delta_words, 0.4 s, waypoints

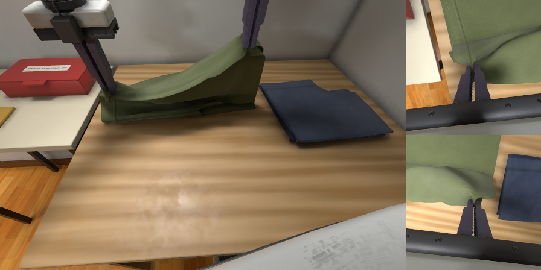R 98 153 393, 0 100 1, 100 0 6, 4. L -230 248 365, -1 100 5, 100 0 8, 6. Base. Head -16 50. Camera 1161, 0 77 64, 100 0 0

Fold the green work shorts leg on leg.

R right 2 up 17 near 32 tipnear 3 close 4 L right 1 up 9 near 16 tipnear 2 cw 1 open 1 B500500500
